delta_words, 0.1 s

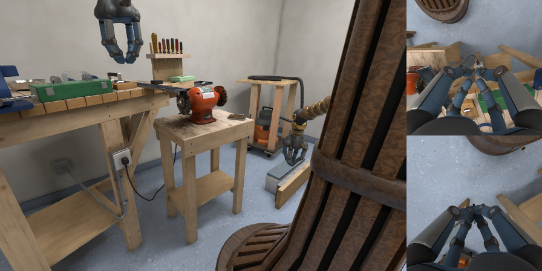R 517 581 969, 0 100 0, -70 0 71, 0, tips 0 -9 179, 11 -1 180, 0 10 180, -11 1 180. L -266 2 692, 0 100 0, -16 0 -99, 20, tips 0 20 179, 20 0 179, 0 -20 179, -19 0 179. Base. Camera 1123, 0 39 92, 100 1 0

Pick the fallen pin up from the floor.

R right 0t500506497i492501495m501491495r510499495 L right 0 close 1t500500500i500500500m500500500r500500500 B500500500
